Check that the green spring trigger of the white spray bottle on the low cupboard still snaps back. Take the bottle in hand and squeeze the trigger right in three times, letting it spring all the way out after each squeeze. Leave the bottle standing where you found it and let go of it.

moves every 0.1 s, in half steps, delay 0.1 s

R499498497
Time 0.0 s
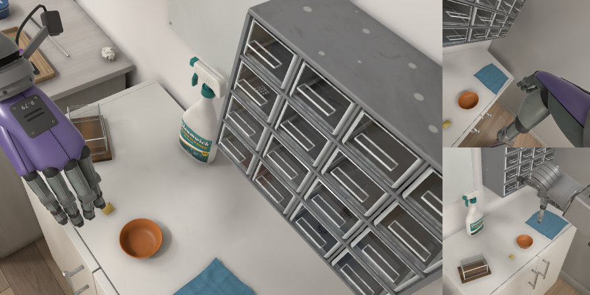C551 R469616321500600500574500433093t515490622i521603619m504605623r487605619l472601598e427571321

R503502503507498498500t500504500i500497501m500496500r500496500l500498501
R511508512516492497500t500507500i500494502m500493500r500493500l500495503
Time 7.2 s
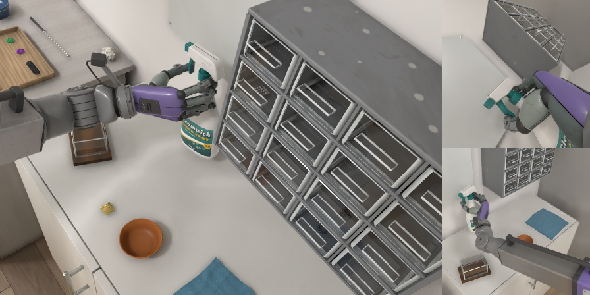C551 R513635397567494574571479433053t515514622i520583623m503581622r488580619l472595602e443639360

Rt504533491i501483500m501491499r500495500l500499501
Ri501482499m501491498r500495499
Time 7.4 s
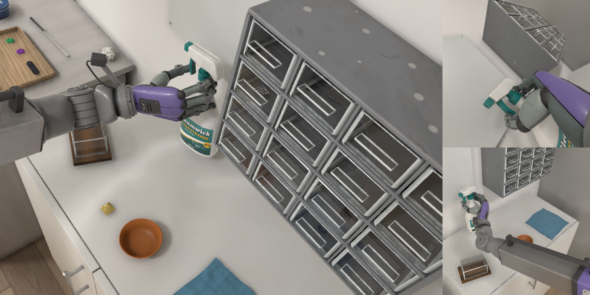C551 R513635397567494574571479433043t514522621i520581623m503578623r488578620l472595602e443639360

Rt503522493i501482498m501492498r500495499l500498501
Ri501481498r500496499
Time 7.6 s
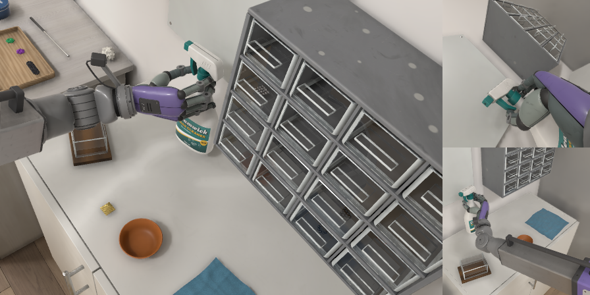C551 R513635397567494574571479433038t515525621i520580623m504576622r488576619l472594602e443639360

Rt504523492m500491498
Rt504527490i501480497m500490498r500497500l500498501
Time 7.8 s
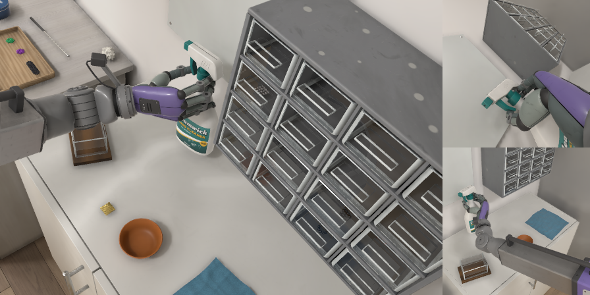C551 R513635397567494574571479433038t514524621i520579623m504575622r487574619l472593603e443639360

hold
R498498499t502515496i501490499m500495499r500499500l500499500
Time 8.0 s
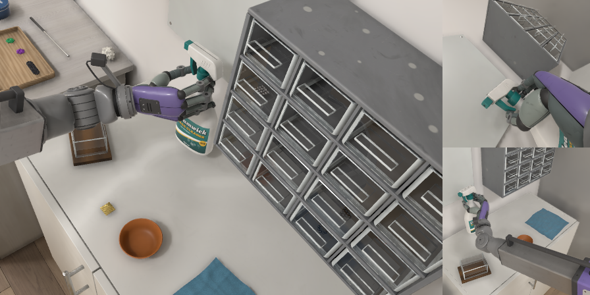C551 R513635397567494574571479433038t514524621i520578623m503574622r487574619l472592603e443639360

Rt500500499i500501500m500501500r500501500l500501500
Rt500500499l500502499
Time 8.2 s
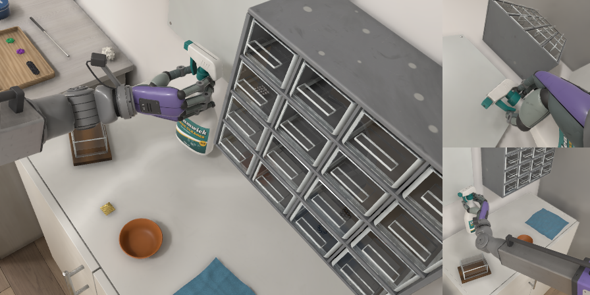C551 R513635397567494574571479433038t514523622i520578623m503574622r487574619l472591603e443639360

Rt500501500i500501500m501501500r500501500
Rt500505499i501500500m501500499r500500499l500502499
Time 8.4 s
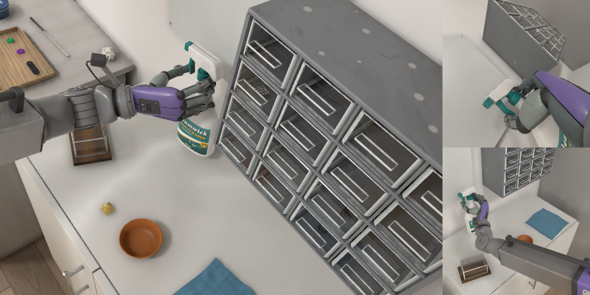C551 R513635397567494574571479433049t514516622i519581623m503578623r487577619l472593603e443640360

Ri501500500m501500499r500500499l500502499
Rt501506499i501502500m501502499r500502500l500503498
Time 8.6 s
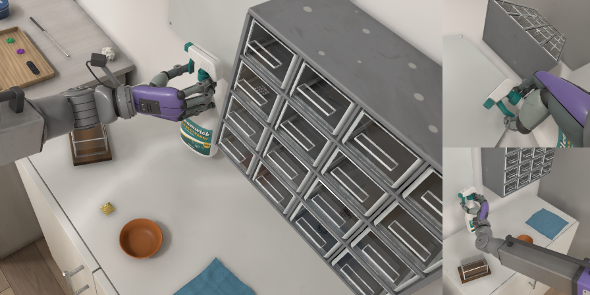C551 R513635397567494574571479433052t514514622i519582623m503579623r487578619l472594602e443640360

Rt501507499i501502500m501502500l500502499
Rt501504500i502498501m501500501r501500501l500496501
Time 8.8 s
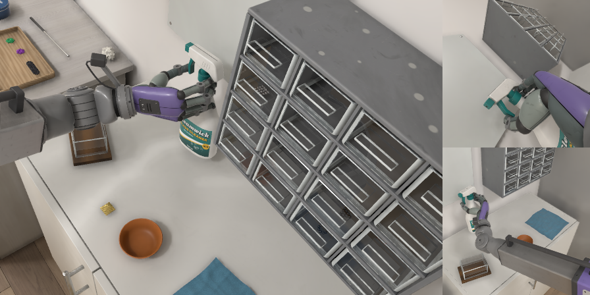C551 R513635397567494574571479433053t514515622i519584623m503581622r487580619l472595602e443640360

Rt501503500i502497500l500493503
Rm501498500l500490504
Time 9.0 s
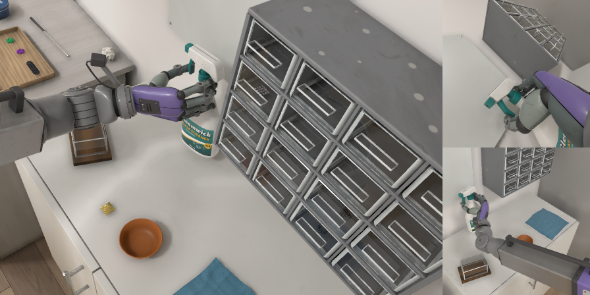C551 R513635397567494574571479433054t514514622i519584623m503581623r487580619l472593602e443640360

Rm501498500l500490503
Ri502499500l500490503
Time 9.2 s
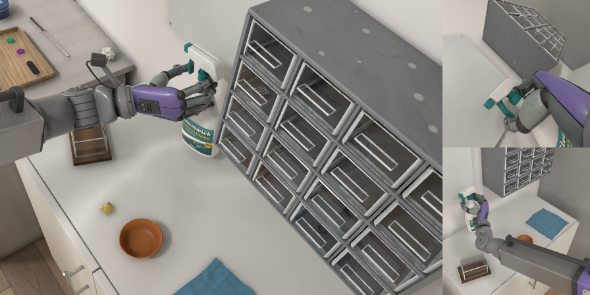C551 R513635397567494574571479433054t514513622i519583623m504581623r488579620l472586605e443640360

Rl500492502
hold
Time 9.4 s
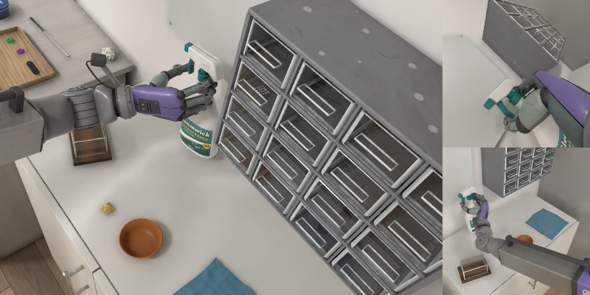C551 R513635397567494574571479433054t514513622i519583623m504581623r488579620l472581606e443640360

Rt502508499i502498500m500497499r500499500
Rt503518497i502492500m500494499r500498500
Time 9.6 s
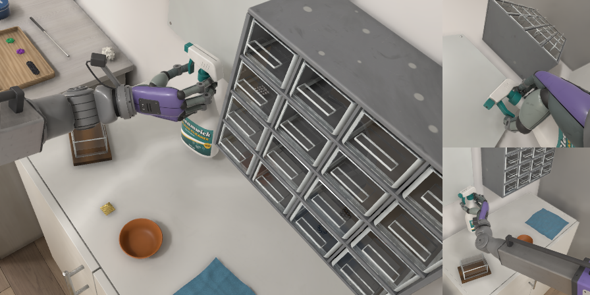C551 R513635397567494574571479433054t514513622i519583623m504581623r488580620l472578607e443640360

Rt504530492i502485499m500491498r500496499
Rt504535490i502481499m501490498r500495499
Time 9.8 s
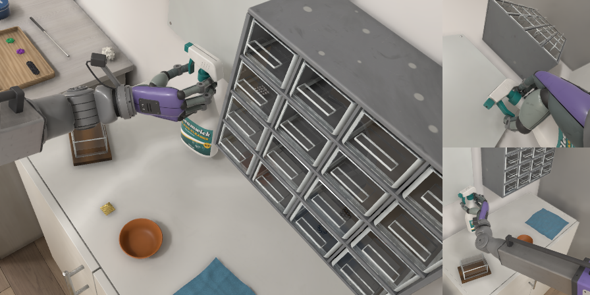C551 R513635397567494574571479433050t514516622i519582623m503580623r488579620l472578607e443640360

Rt504530491m501490498r500495499
Rt504526491i501479497m501488497r500496500l500496500
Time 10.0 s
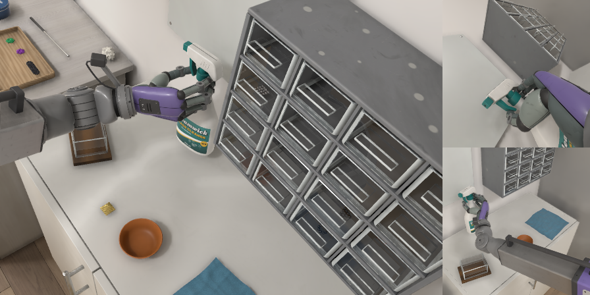C551 R513635397567494574571479433038t514525620i520580623m504576622r488575619l472578607e443640360

Rt504526491i501478497
Rt505527490m500488497r500496500l500496500
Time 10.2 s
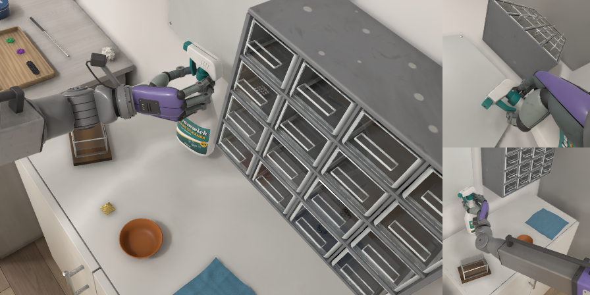C551 R513635397567494574571479433038t514524621i520578623m504575622r488574619l472576607e443640360

Rt505528490
hold
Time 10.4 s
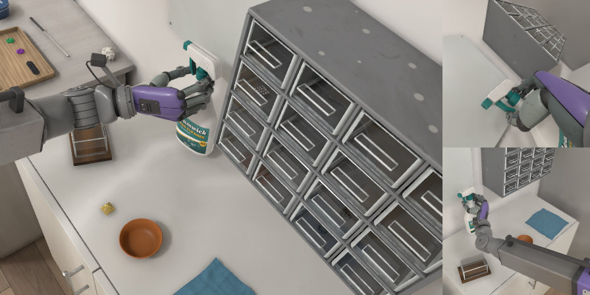C551 R513635397567494574571479433038t514523621i520577623m504574622r488573619l472574607e443640360

Rt505530489m501491498r500497500
hold
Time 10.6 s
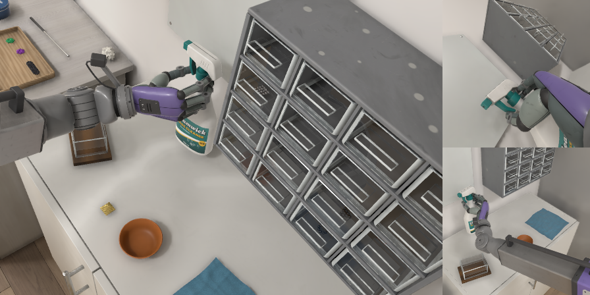C551 R513635397567494574571479433037t514523622i520577623m503573622r488573619l472573607e443640360

Rt502516496i500490499m500496499r500499500
Rt499500500i499500500m499500500r500500499
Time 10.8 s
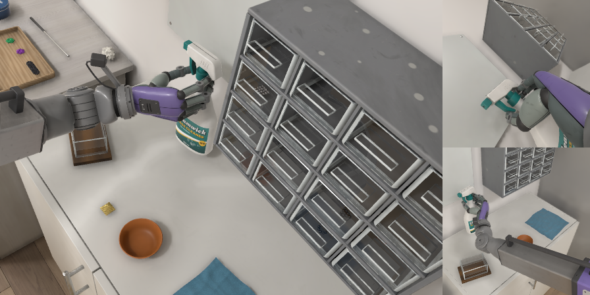C551 R513635397567494574571479433038t514523622i520577623m504573622r488573619l472573607e443640360

Rt500499500i500501500r500501500l500501500
Rm500501500r500501500
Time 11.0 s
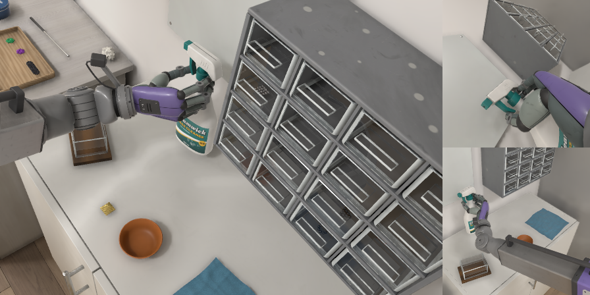C551 R513635397567494574571479433044t514518622i519579623m503575623r488574619l472573607e443640360

Rt500505499i501500500r500501500l500502500
Ri501500500m501500499
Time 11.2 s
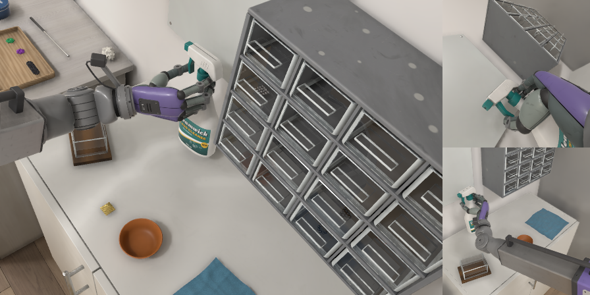C551 R513635397567494574571479433051t514513623i519580623m502577623r487576620l472575607e443640360

Rt500504499i502503500m501503499r500504500l501504500
Rt501501499i502505500m502506500r500506500l501506499
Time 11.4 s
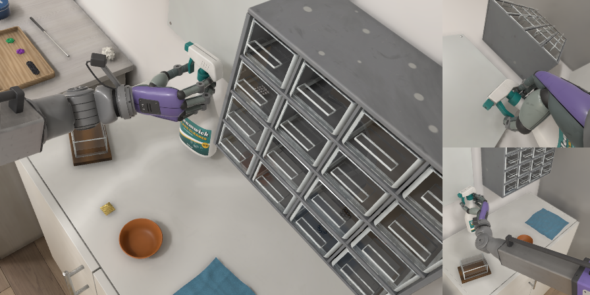C551 R513635397567494574571479433052t514513623i519581623m502578622r487577619l472576607e443640360

Ri503505500m502506500r501507500l501508498
Rt502501499i503504500m502506500l500506499
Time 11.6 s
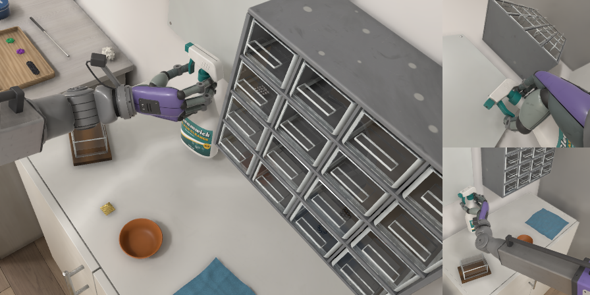C551 R513635397567494574571479433055t514514622i519584623m504583622r488582619l473582606e443640360

Rt502505499i503499500m501498500r500496500l499498501
Rt501504500i502498500
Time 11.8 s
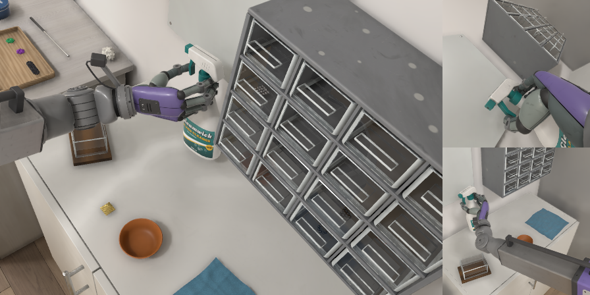C551 R513635397567494574571479433056t515514622i519585623m504585622r488584619l473584606e443640360

Rm499496500r499494500l500495501
Rt500504500r500501500
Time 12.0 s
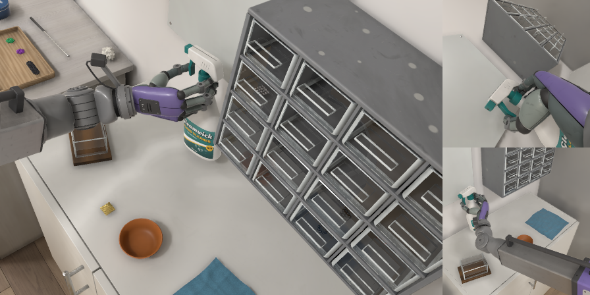C551 R513635397567494574571479433055t515514622i519583623m505583623r488580620l472581607e443640360

Rt499505500r500501500
Rm500499500
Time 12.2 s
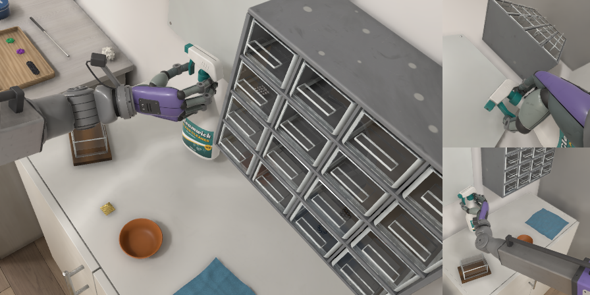C551 R513635397567494574571479433055t515513622i518583623m504582623r487581620l472579607e443640360

Rl500503500
Rt499508499i503498500r500499500
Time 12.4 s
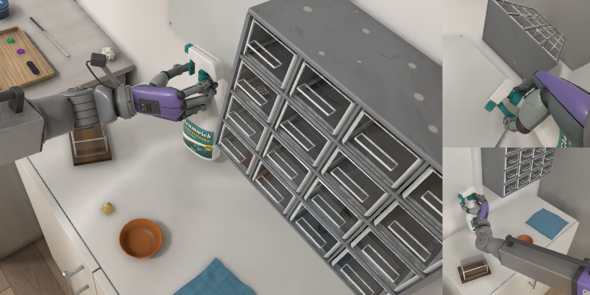C551 R513635397567494574571479433055t515513622i518583623m504583623r488581620l473580607e443640360

Rt500519497i503492501m501495500r500498500l500502500
Rt501530492i502485500m501492499r500496500l500499500
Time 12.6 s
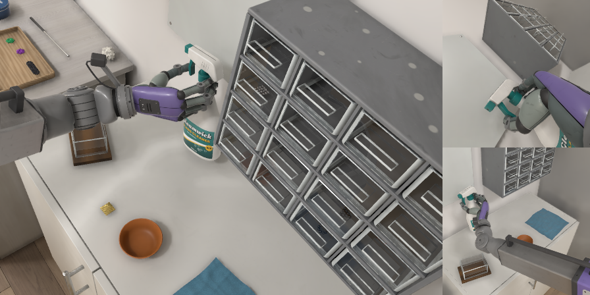C551 R513635397567494574571479433054t514514622i518583623m504583623r488581620l472582606e443640360

Rt503535489i502481499m501489498r500495499
Rt504531490r500494499
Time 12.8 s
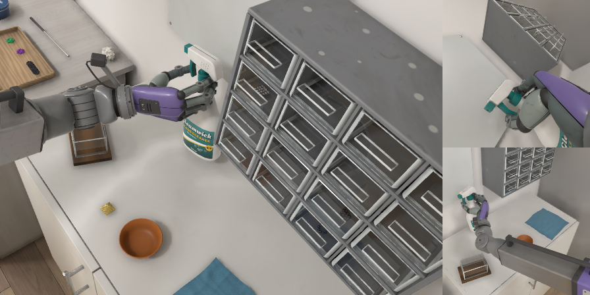C551 R513635397567494574571479433045t513521621i519581623m504580623r488579620l473581606e443640360

Rt504524492i502482498m500491498l500502500
Rt504525492i501480497m500489498r500496500l500496501
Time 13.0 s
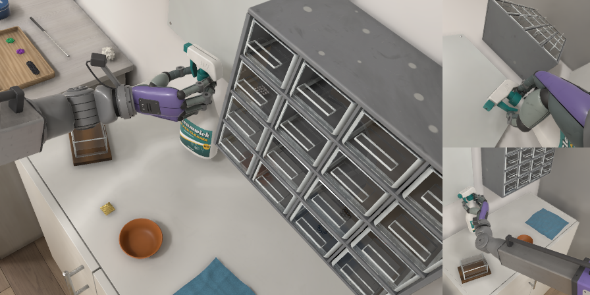C551 R513635397567494574571479433041t513524621i519580623m504579622r488577619l473581606e443640360

Rt504527491i501479497m500488498l500502500
Ri501481497m500490498l500499500
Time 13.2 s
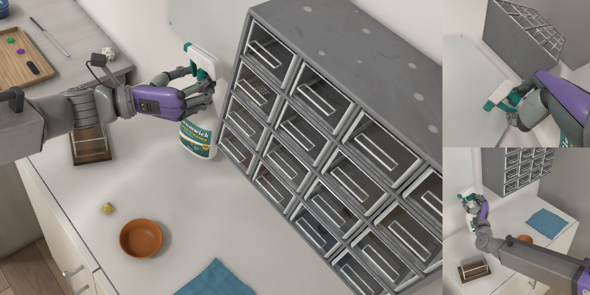C551 R513635397567494574571479433040t513523621i519578623m504577622r488576619l473580607e443640360

Rt504529489r500497500l500498500
Rl500499500
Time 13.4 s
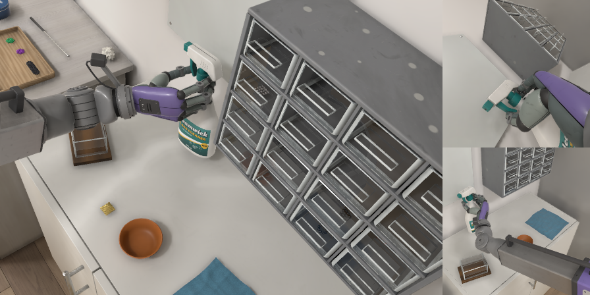C551 R513635397567494574571479433040t514523622i519578623m504577622r488575619l473581607e443640360

hold
Rt501515496i501491499m500496499r500499500
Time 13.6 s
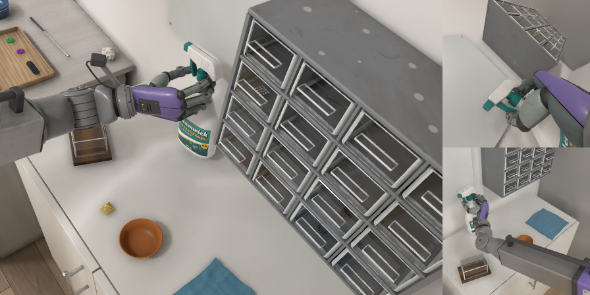C551 R513635397567494574571479433040t514523621i519578623m504577622r487575619l473579607e443640360

Rt500499500i500499500m500499500r500500499
Ri500501500m500501500r500501500l500501500
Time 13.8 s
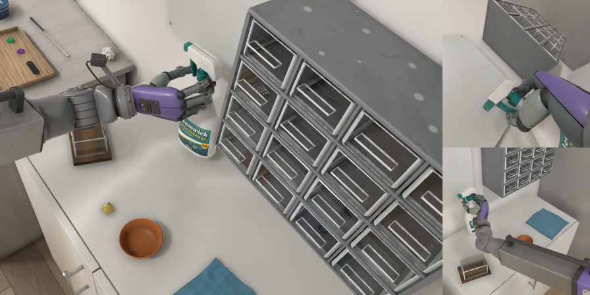C551 R513635397567494574571479433041t514522621i518579623m504577623r487575619l473580607e443640360

Rt500501500
Rt500506499i501500500m500499499r501500500l500502500
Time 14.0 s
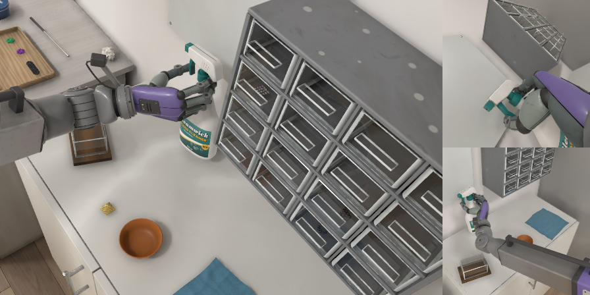C551 R513635397567494574571479433052t514514622i517581623m503580623r487578619l473580607e443640360

Rt500506499m501499500r501500500
Rt500504499i502503500m501502500r500503500l500505499
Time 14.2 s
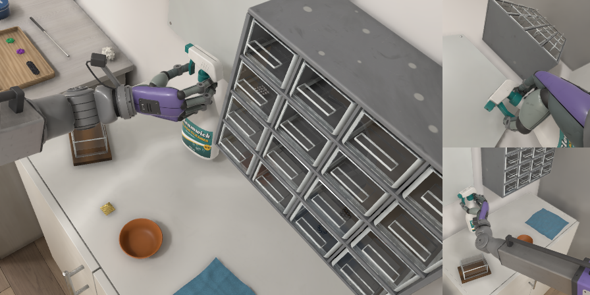C551 R513635397567494574571479433053t514513622i517582623m503581623r487579620l473581606e443640360

Rt500501499i502503500m501503500r500504500
Rt501506500i504498501m501498500r500499500l500496501
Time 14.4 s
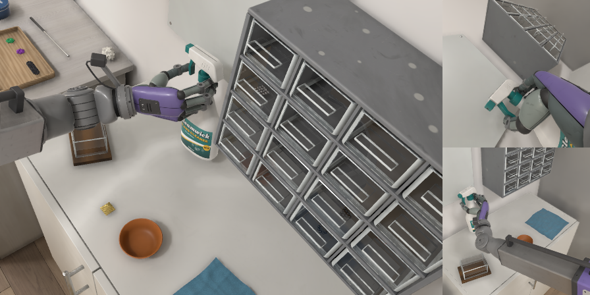C551 R513635397567494574571479433054t514514622i517583622m504582623r488581620l473584606e443640360

Rt501504500m500498500r500499500l500493502
Ri504496500r500499500
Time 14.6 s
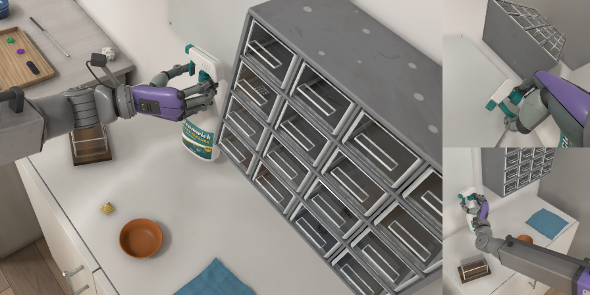C551 R513635397567494574571479433054t514514622i518583623m504582623r488581620l473582606e443640360

Rt501505499i503497500
Rl500501500
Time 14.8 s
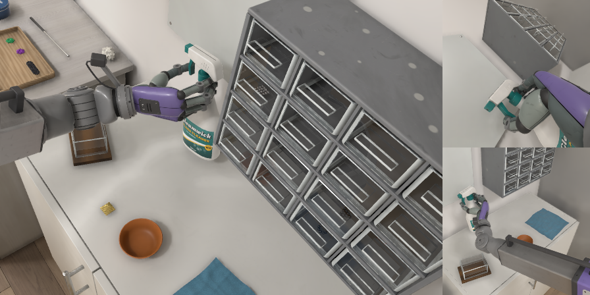C551 R513635397567494574571479433054t514513622i518582623m504581623r488581620l473579607e443640360

hold
hold
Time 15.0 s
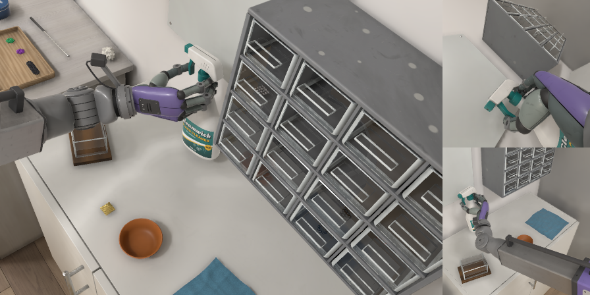C551 R513635397567494574571479433054t515514622i518582623m504582623r488581620l473580607e443640360

R504502493506500506500t501507499i502497500r500499500
R508508488514500515500m500498499
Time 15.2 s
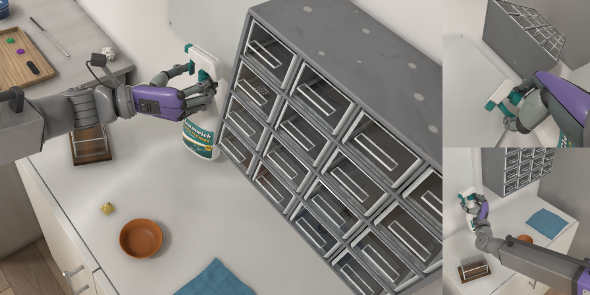C551 R513635397567494574571479433054t515514622i518583623m504582623r488581620l473580607e443640360

R512514483520500522500
R510516482522500522500m500497500
